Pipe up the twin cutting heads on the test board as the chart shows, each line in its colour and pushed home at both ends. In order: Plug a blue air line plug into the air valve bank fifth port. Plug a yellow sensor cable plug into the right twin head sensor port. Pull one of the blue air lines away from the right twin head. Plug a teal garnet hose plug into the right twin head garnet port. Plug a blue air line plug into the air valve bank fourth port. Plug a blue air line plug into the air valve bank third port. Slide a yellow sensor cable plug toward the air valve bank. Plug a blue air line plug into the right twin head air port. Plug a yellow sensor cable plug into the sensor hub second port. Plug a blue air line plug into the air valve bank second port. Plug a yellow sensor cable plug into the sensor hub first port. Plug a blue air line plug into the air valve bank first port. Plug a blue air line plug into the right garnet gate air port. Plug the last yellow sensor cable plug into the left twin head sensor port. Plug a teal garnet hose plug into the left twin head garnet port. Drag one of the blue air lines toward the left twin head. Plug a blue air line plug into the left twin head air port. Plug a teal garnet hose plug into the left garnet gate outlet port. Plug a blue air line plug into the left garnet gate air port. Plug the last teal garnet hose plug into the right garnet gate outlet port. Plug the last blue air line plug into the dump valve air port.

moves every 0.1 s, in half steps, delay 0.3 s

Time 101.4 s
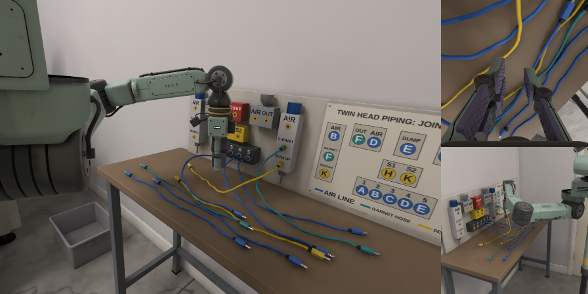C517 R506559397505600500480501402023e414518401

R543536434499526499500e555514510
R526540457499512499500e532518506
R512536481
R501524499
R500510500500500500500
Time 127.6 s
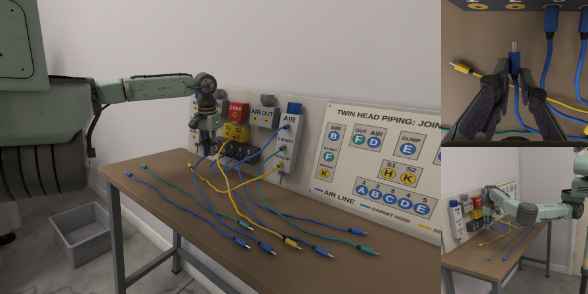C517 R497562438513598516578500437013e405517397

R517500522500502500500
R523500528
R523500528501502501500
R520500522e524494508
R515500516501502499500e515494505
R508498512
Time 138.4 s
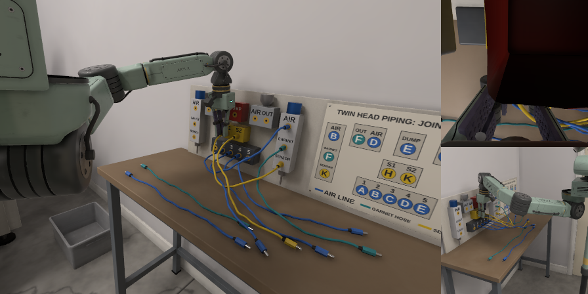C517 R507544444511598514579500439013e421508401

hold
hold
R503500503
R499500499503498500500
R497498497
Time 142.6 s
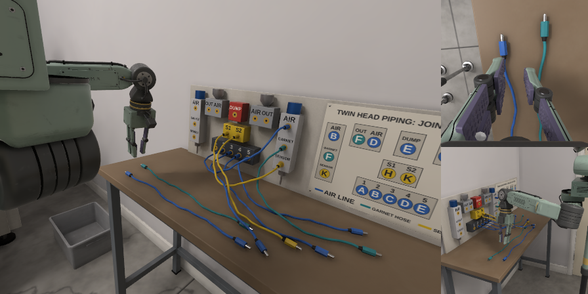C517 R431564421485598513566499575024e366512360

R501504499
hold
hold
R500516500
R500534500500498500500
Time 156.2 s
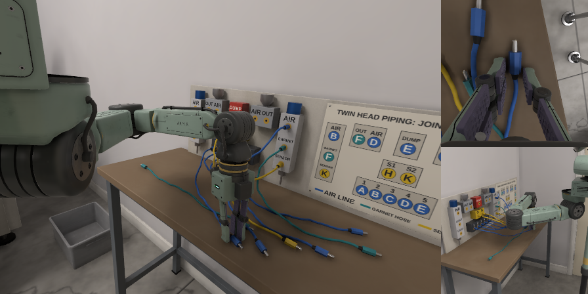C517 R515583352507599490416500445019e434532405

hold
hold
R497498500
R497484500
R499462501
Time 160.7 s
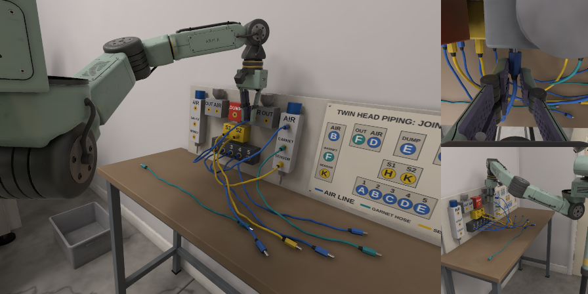C517 R528525426507599510579500439013e440491397

R509500513
R511502515503500497500
R511502515e504494499
R512502516
R513502518
hold
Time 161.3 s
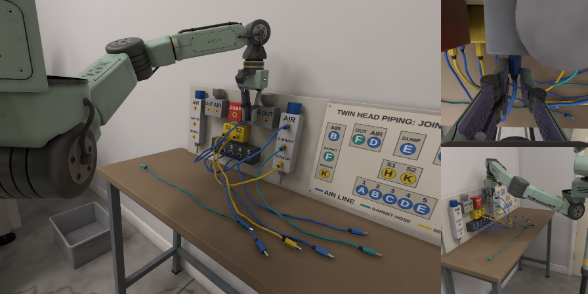C517 R529525427507599510579500439013e441491397

hold
R504502504503498497500
R499500499501498499500
R497500497
hold
hold
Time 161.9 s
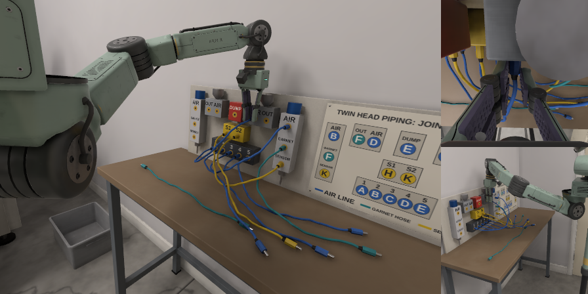C517 R530525427507599510580500440013e442490397

R500500500
hold
hold
hold
R499500499500500500510
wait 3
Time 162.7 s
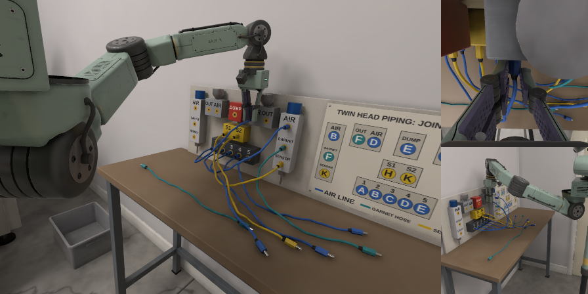C517 R530525427508599510580500440013e442490397

R500498500
R496488496
R491476487
R476466468
R463462447
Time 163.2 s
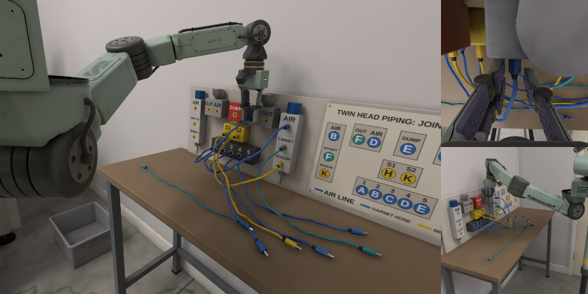C517 R529525427508599510580500440023e441490397

R473474419500504500500e460476485
R497492392499512501500e480490493
R520508379497526503500e511518509
R534514386497542503500
R539518397497554503500
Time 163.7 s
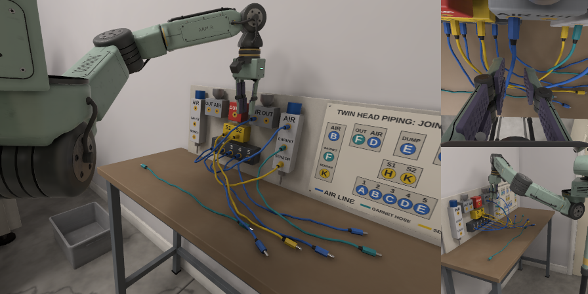C517 R524517417508599511579500439023e435486395

R542520400497562503500
R540528407497564503500
R537534415497564503500e549524509
R533542424497564503500e545516505
R530548429497564503500e544516503
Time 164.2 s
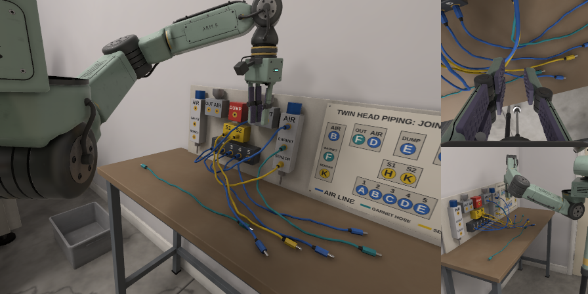C517 R531521389509599506552501414023e441491397

R527558432498566504500e545530508
R526568439500566503500e546542509
R524576446500564503500e545550511
R521582451499562501500e541554509
R519592453499560501500e539558508
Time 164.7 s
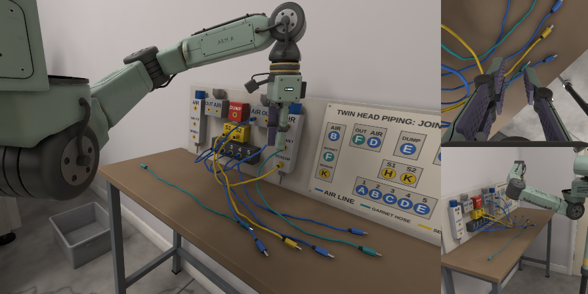C517 R540532369508600500497500400023e453496399

R518600454501556501500e538560506
R517598460501544501500e535554503
R514592468500530500500e528550501
R508574482500514500500e511536503
R502550493e503524503
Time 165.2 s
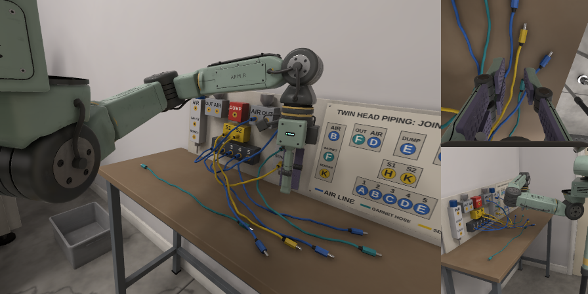C517 R545554356505600497446500416023e464510401

R499526499
R500510500
hold
hold
R501514499501500501500
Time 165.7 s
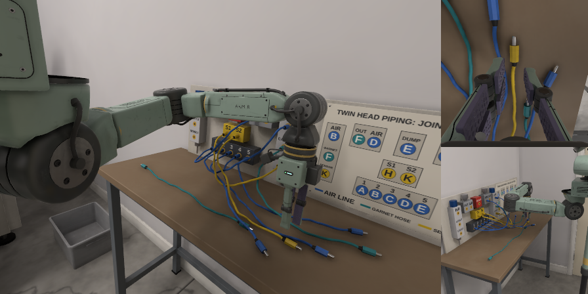C517 R547570352503600497435500424023e468518401

R501530499503500503500
R503538497503500503500
R501536499503500503500
R501530499
R500522500
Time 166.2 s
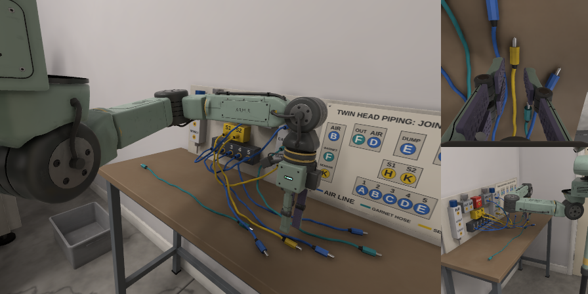C517 R547574352503600498435500424023e469520401

R497512497
R493504493
R489500488
R488500487
R489500488e496492501
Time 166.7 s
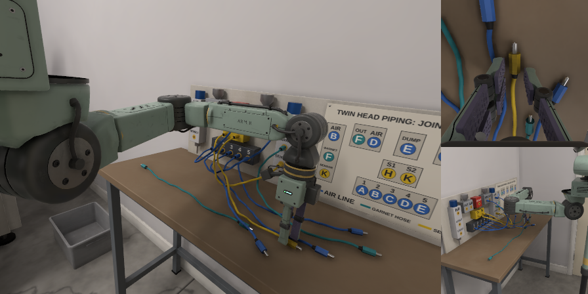C517 R547580351501600499435500424023e471523401

R493502493499500499500
R496504501493502493500
R497508506487506485500
R495510510482508484500
R495510510482506484500
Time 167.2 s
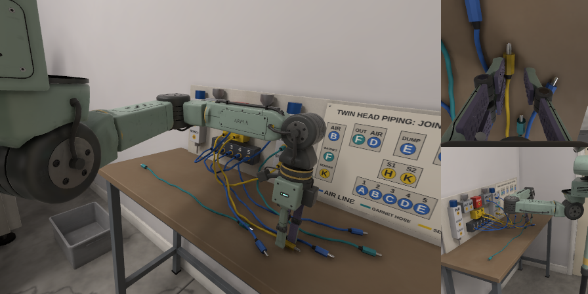C517 R545580349502600499435500424023e470522401

R495512507488504490500
R500508503496502496500
hold
hold
R500504500500500500477
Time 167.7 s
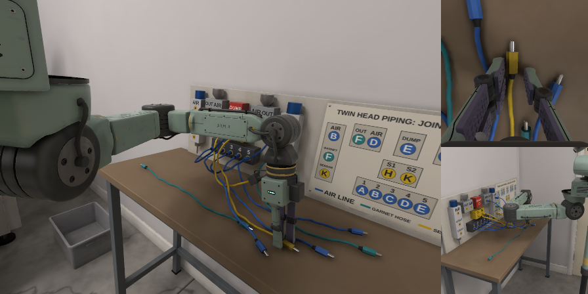C517 R544582351515598486431500428023e457531405

hold
hold
hold
hold
hold
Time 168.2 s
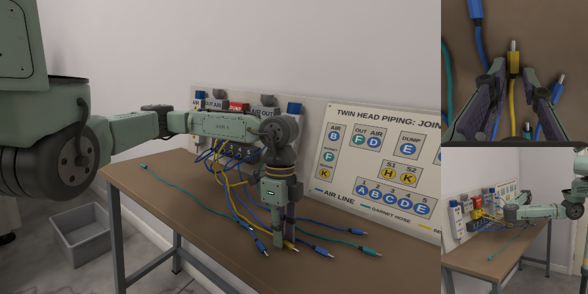C517 R544582351515598487431501428018e457531405

hold
hold
R499500499
R499488499
R499472499
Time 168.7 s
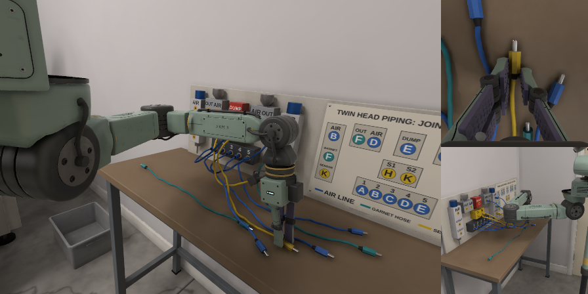C517 R544582351515598487431501428014e457531405

R492446500e497468500
R476430500e483462502
R439434501500496500500e450468505
R405454503499490501500e410482508
R383472509499480501500e387492503
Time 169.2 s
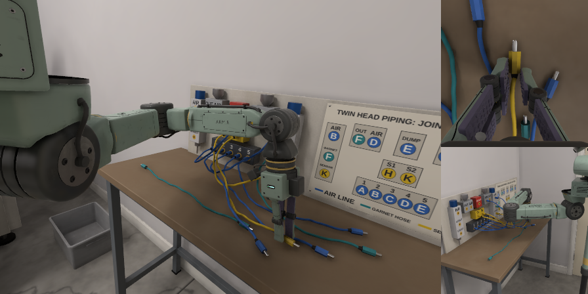C517 R543575350515598487431501428013e456526405

R379482515499474501500e370500497
R383488528500468503500e363502486
R386488541500464503500e355508475
R388490553500462503500e350512460
R394488561499460501500e355514445
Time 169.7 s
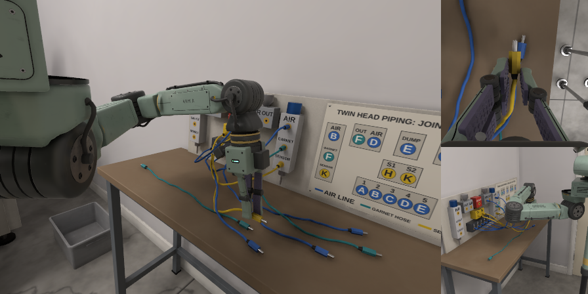C517 R521566352517598488440501420013e434524405

R399488565499458501500
R403488566500456503500
R405488571500454503500
R407488573500454503500e396512419
R410488579501452501500e412508418
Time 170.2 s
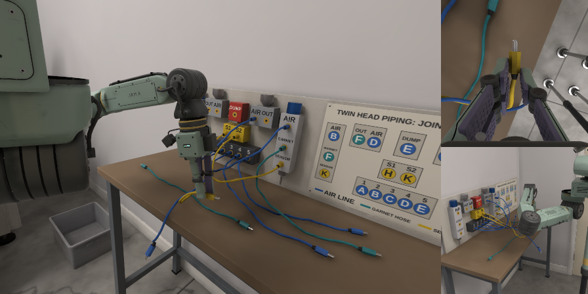C517 R494562365520598494470500405013e398527394

R416488580501452501500e430504426
R419488587501452501500e445508437
R423486591500454500500e460502447
R435488595500456500500e469474457
R441488602501454501500e476448465
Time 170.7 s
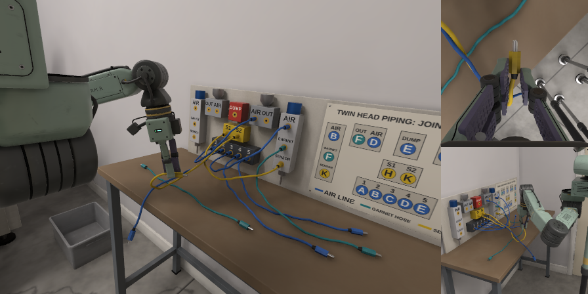C517 R471559383521598502510500400013e374531374

R454490610503456503500e491450487
R468490613501458501500e509470513
R484492620503460500500e525476534
R498490623503462500500e539472549
R514494622503466500500e550476560
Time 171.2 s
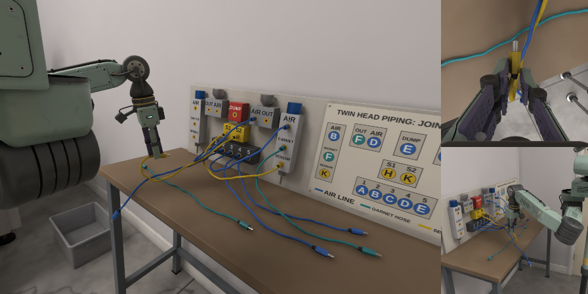C517 R454556408518598509548499412013e367525364

R524496621503470500500e559480565
R528500620503476500500e564486564
R531502618503484500500e572486564
R537508607503492500500
R538518584
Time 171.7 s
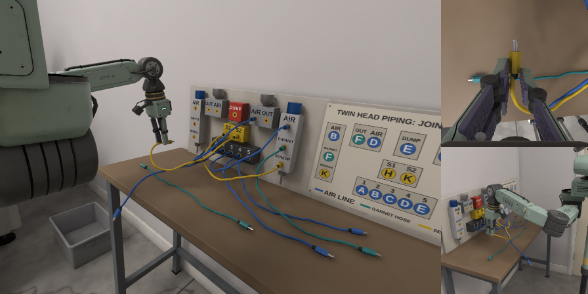C517 R455554442514598514574499433013e380519380

R534520561
R527518538
R516510518
hold
R503500500
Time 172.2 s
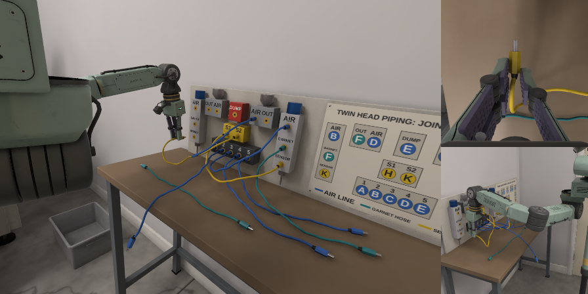C517 R462557463513598515578499437013e393519390

hold
hold
hold
hold
hold
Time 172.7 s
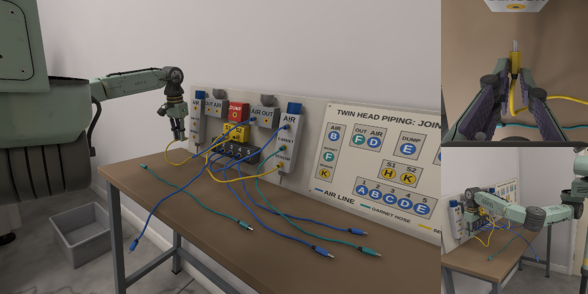C517 R464558465513598516578500437013e395519392

hold
hold
hold
hold
R509500510503498500500
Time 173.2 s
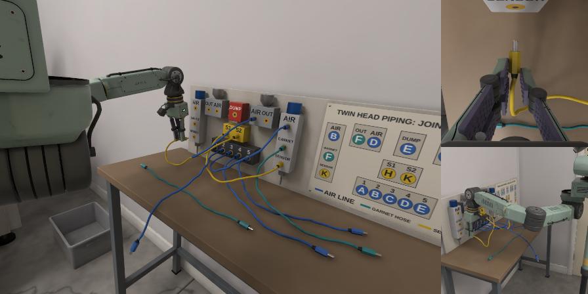C517 R464558465513598516578500437013e395519392

R519500521503496500500
R523500525503494497500e523492514
R523500525503494497500
R519500521
R513502515
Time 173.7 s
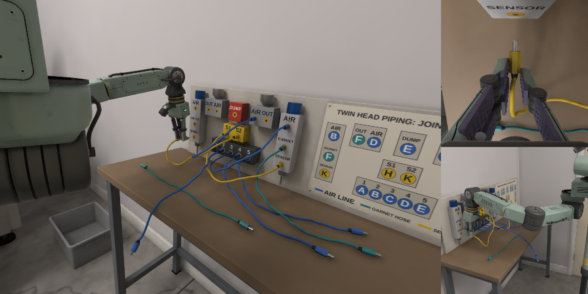C517 R466558467513598517578500438013e397519393

R509500510
R505500509
hold
hold
hold
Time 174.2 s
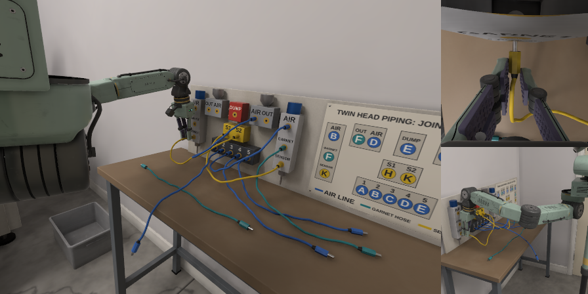C517 R470558472514597518580500440013e402519395

R505500506
R509500510504500499500
R511500515
R511500515503500497500
R512500516
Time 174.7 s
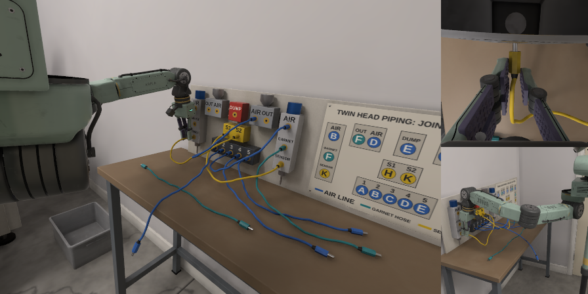C517 R470558472514597518580500440013e403519396

R513502515
R509500510506500497500
hold
hold
R504500504503498497500
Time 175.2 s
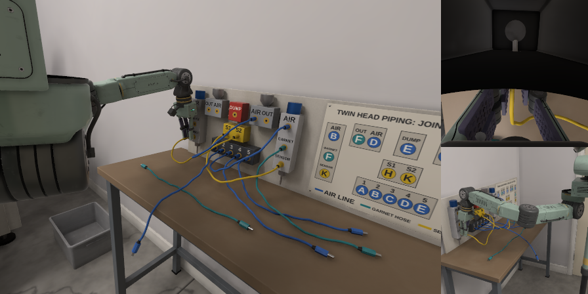C517 R471558474514597518580500440013e405519397

R499498499501498499500
hold
R499498499
hold
R499498499500500500500
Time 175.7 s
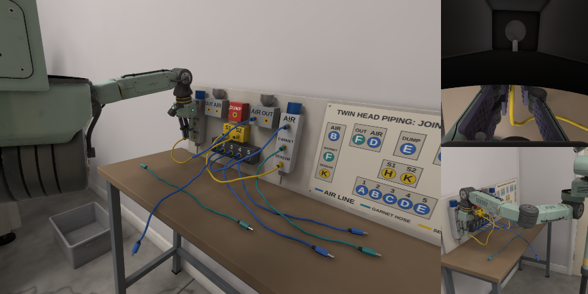C517 R471558474514597519580500440013e404519397

R499498499500500500510
hold
hold
hold
R500500500
R497488494
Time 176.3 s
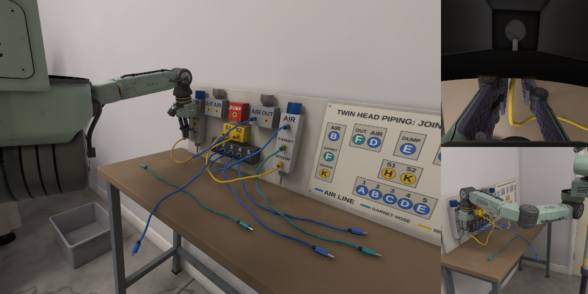C517 R471558473514597519580500440023e404519396

R489474485
R473462468e468476480
R458458451500496500500e450474469
R450458442499478501500e444474462
R446460441499456501500e444474459
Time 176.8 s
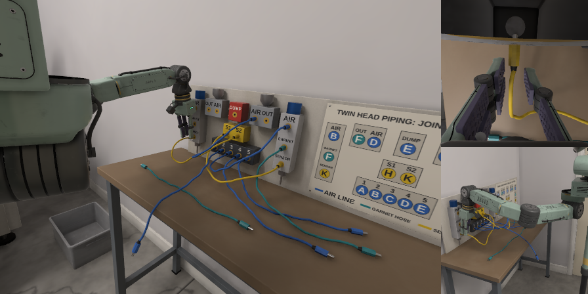C517 R469554470514597519580500440024e400517394

R445474445497442500500e450476459
R446488452497436500500e458480463
R447500456497434500500e463484466
R450502459497434500500e469484469
R454510461496434501500e474484472
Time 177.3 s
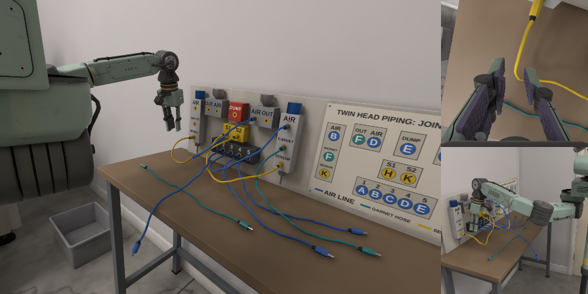C517 R457546457508597522595500468024e389511386

R455518462496432501500e477488475
R456528464497432500500e480494478
R459536467499434499500e478504479
R465550470497434500500e484508485
R471558475497438500500e486516491
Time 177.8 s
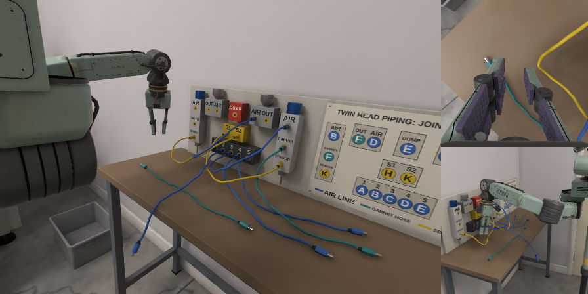C517 R445548447494598521597500526024e381508378

R478566479497448500500e490518495
R484568485499458499500
R490556492500476500500
R496544496
R500522500
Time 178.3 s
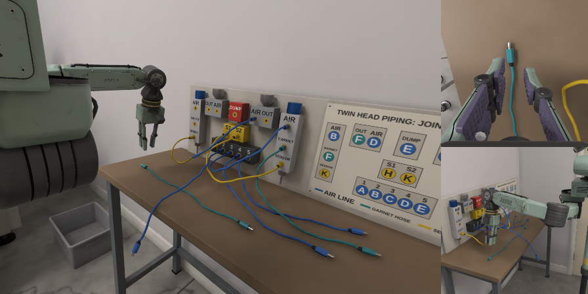C517 R436564440485598514568500573024e376512374

hold
hold
hold
R500516500
R500532500
R500546500
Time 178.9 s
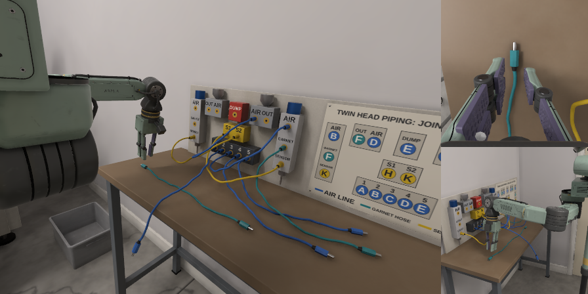C517 R436570440484598513565500576024e376515375

R501546501e500518503
R501540501
R500530500
R499520499
R500512500
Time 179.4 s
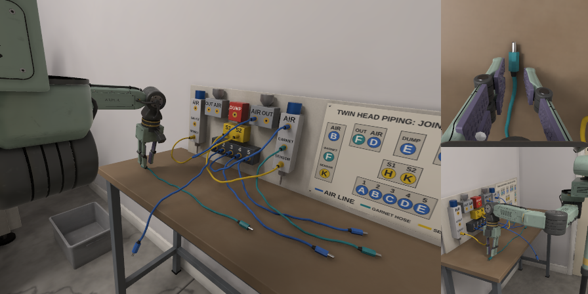C517 R436579440484598513565500576024e375519375

hold
hold
R500504500499500499476
hold
hold
hold
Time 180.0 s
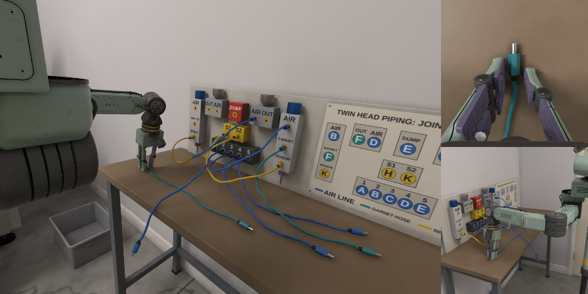C517 R436582440484598513565500576024e375521375

hold
hold
hold
hold
R501494501
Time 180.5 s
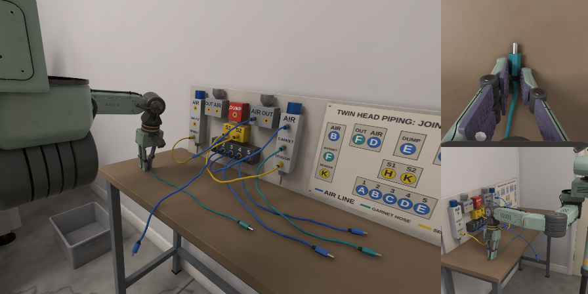C517 R436582440485598512565501576014e375521375

R501482501
R501458501501506499500
R500436500500516500500e498464491
R500422500500532500500
R500418500501546501500
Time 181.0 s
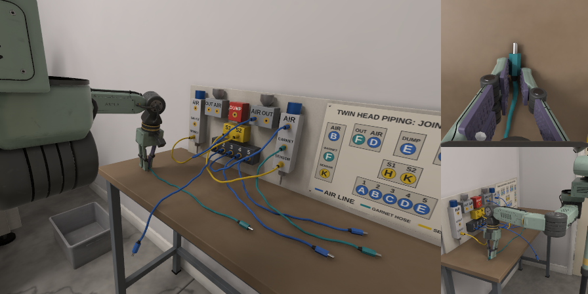C517 R436580440485598513565500576013e375520375

R504422504500558500500
R512432510500562500500e500478494
R522440518500564500500e508480503
R530448524501566501500
R536456527500566500500
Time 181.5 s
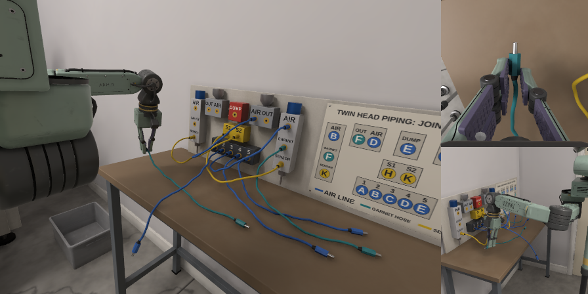C517 R436562440490598517585500552013e374513372

R540462532500564500500
R541464533500564500500e526500528
R544464536503564500500e530496530
R548464540503564500500e539492534
R553466544501562499500e548496540
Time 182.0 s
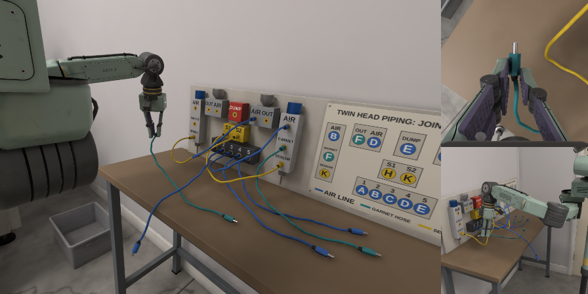C517 R444549446501598520600500498013e378511376

R556476549500554500500e559496547
R554492554501540499500e557504545
R547508549503526500500e551508538
R534514537e536506524
R519512524
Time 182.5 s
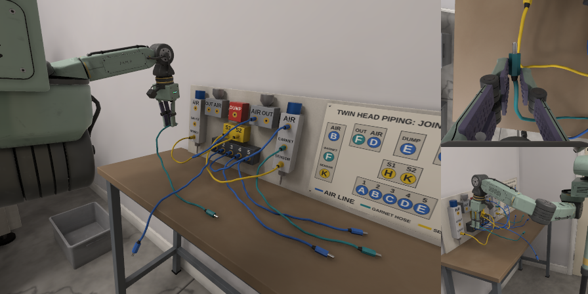C517 R456541457511598517584499446013e389509386

R507506510
hold
hold
hold
R509500510499500501500
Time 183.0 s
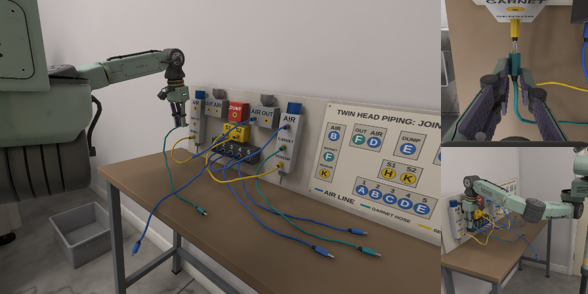C517 R464543465513598517578500437013e398511392

R519500521
R526500525497498503500
R524500527
R519498524
R513500518
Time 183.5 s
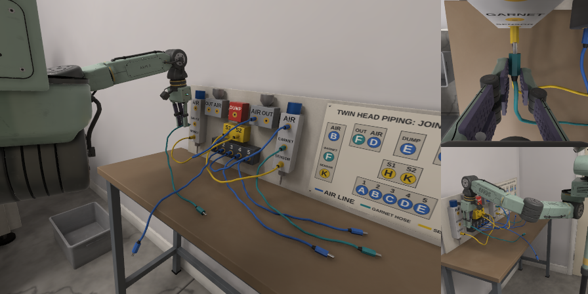C517 R467543469512598515578500438013e403510394

R509500510
R507500507
R505500506
hold
hold
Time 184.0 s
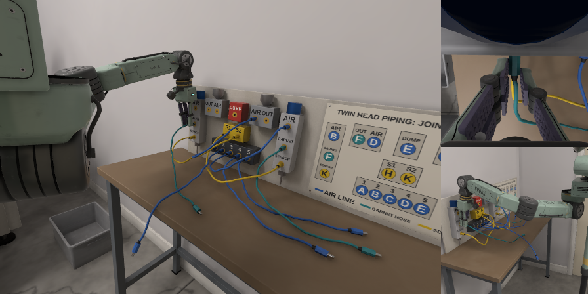C517 R470543472512598515578500438013e408510397

R507500507
R511500512
R512502513503500497500
R512502513e507494502
R513502515
R515502516
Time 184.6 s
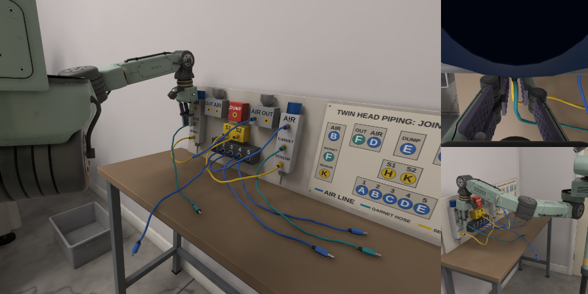C517 R471543473511598514578500438013e410510398

hold
hold
R504500504
R500500497501500499500
R499500496
